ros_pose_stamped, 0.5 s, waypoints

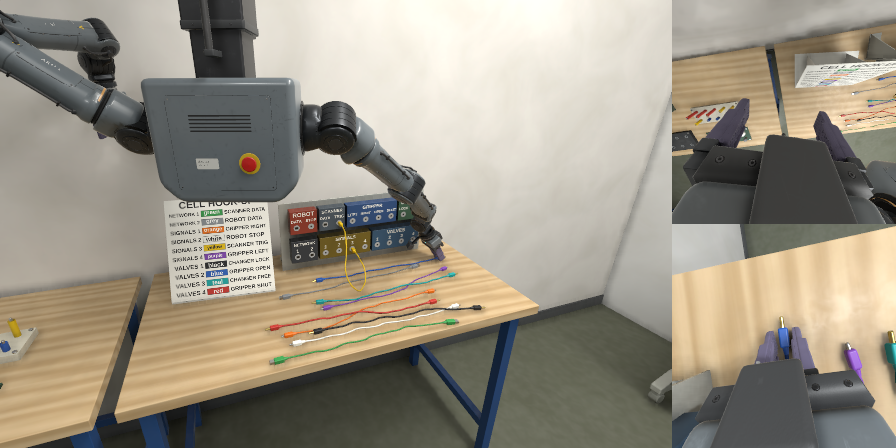R 501 -687 18, 19 -49 -85, -94 -35 0, 23. L 242 438 572, 10 -1 -99, 2 -100 2, 94. Base. Camera -850 -263 714, 93 2 -38, 2 -100 0
right_pose: {position: {x: 0.5005, y: -0.6874, z: 0.0176}, orientation: {x: 0.791, y: -0.547, z: 0.225, w: 0.156}}
right_gripper: {position: 0.0234}
left_pose: {position: {x: 0.2425, y: 0.4379, z: 0.5723}, orientation: {x: 0.999, y: 0.009, z: 0.051, w: 0.008}}
left_gripper: {position: 0.0940}
base: {forward: 0.0000, left: 0.0000, turn_left: 0.000}

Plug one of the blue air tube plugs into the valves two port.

right_pose: {position: {x: 0.5005, y: -0.6875, z: 0.0156}, orientation: {x: 0.791, y: -0.547, z: 0.226, w: 0.156}}
right_gripper: {position: 0.0000}
left_pose: {position: {x: 0.2426, y: 0.4381, z: 0.5724}, orientation: {x: 0.999, y: 0.009, z: 0.051, w: 0.008}}
